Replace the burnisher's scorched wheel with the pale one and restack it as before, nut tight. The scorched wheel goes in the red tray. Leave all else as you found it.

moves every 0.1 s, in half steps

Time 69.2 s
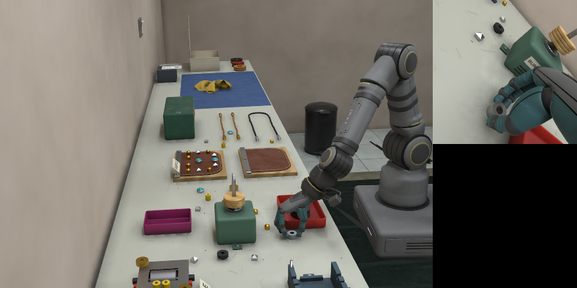C521 R541671531500600500400500508019t513521605i520551606m506553605e612572570

Rt501516496i499496498m499493498
Rt501512497m500495498
R499500502i499495499m500494498
R499486502t500511497
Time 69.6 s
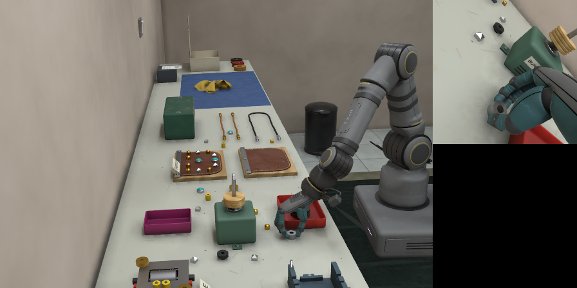C521 R541671531500600500400500508016t513524604i520552605m505553605e612572570

R497468501t500512497
R493440502i499494498m500493497
R489418502
R479400505t501513496
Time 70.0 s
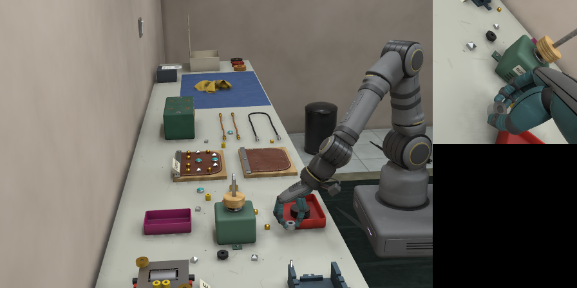C521 R540662532500600500400500508016t513523604i520551605m506553605e617570573

R466394505
R450396507
R439400510t501515496i499493498m499492497
R430406510t501516495
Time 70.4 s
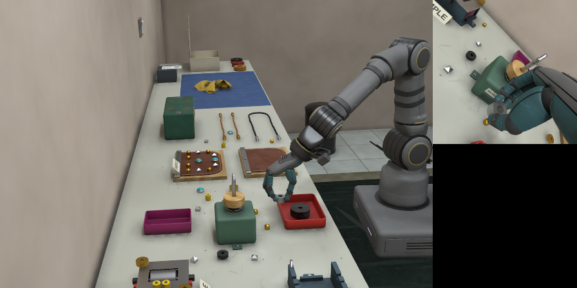C521 R533643533500600500400500508016t513524604i520551605m505553605e621570574

R423412512
R416420514m500491496
R412426514
R409442516
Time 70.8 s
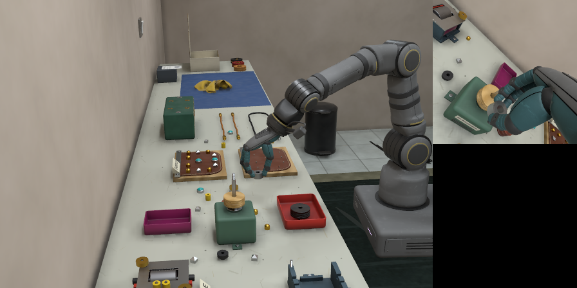C521 R519628535500600500400500508015t513524604i520551605m505553605e613571573

R413460515
R436492513
R461514507
R485520501
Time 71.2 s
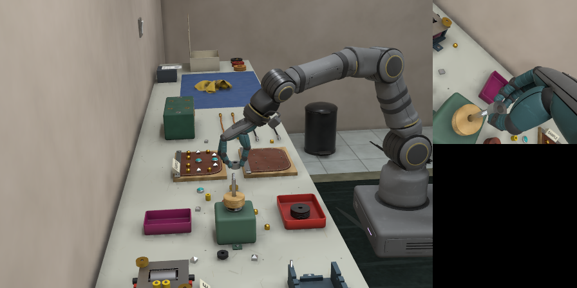C521 R506624537500600500400500508015t513524604i520551605m506553605e603574572

R496514500
R500506500
hold
hold
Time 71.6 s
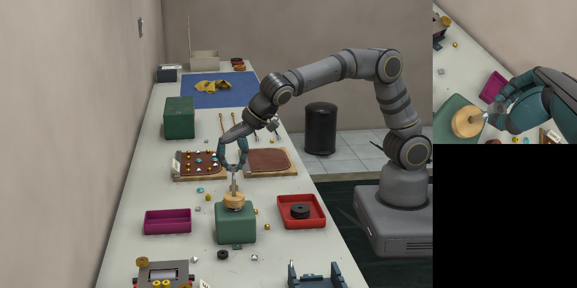C521 R506625537500600500400500508015t513524604i520551605m506553605e603575572

R500510500
R497520501
R497534501
R497544501
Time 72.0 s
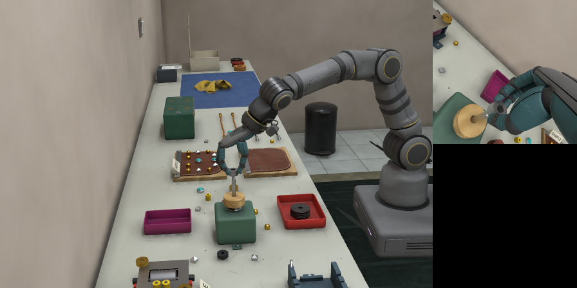C521 R506629537500600500400500508015t513524604i520551605m506553605e602575572

R500560500
R500572500
R499568502
R499554502
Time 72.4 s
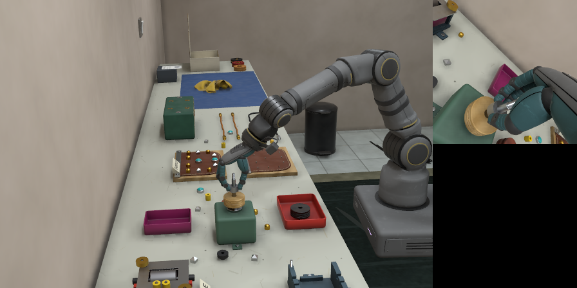C521 R505640537500600500400500508015t513524604i520551605m506553605e601576571

R500530500
R500516500
hold
hold
R499502502t500512497i499495498m500494498
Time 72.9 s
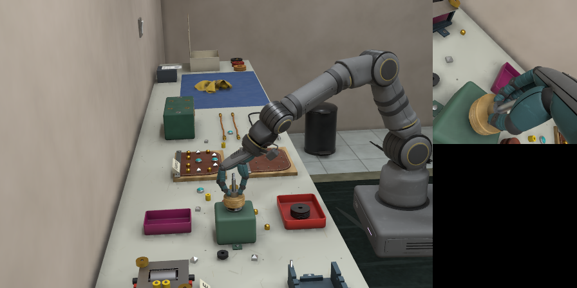C521 R506643537500600500400500508015t513524604i520551605m506552605e600576571

Rt500504499i500498499m500498499
R499500502t500499500i500501500m500501500
R500498500t500499500i500501500m500501500
R500482500t500499500i500502500m500502500
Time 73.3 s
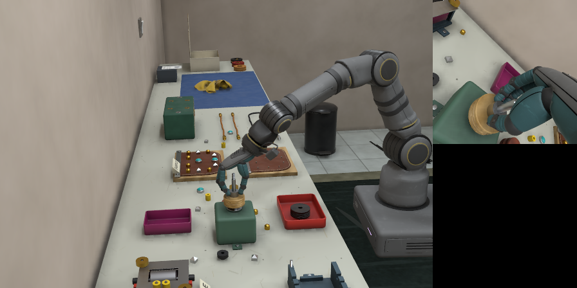C521 R505642537500600500400500508019t513522605i521552605m506554605e600576571

R500462500t500498500i500503500m500502500
R500430500t500495500i500507500m500506500
R500414506t500490500i500512500m500511500
R498444529t500486500i500516500m500515500
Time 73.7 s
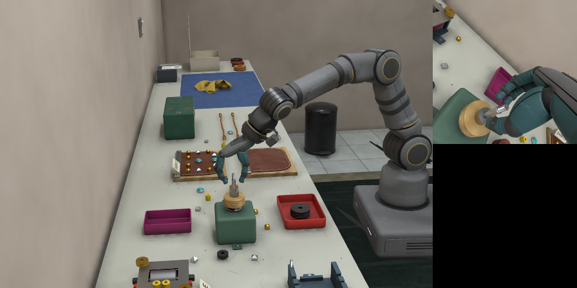C521 R505632537500600500400500508031t513517605i521560605m506560606e602575572

R496496558t500486500i499515500m500515500
R492550580t500491500
R492582586
R492598586i500502500
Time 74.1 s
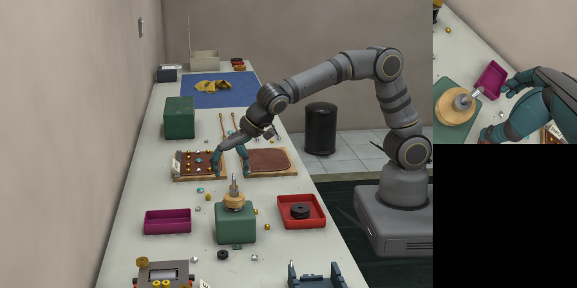C521 R504636549500600500400500508058t513504605i520574605m506575606e603574575

R492602585
R492600580
R493592572
R496574558
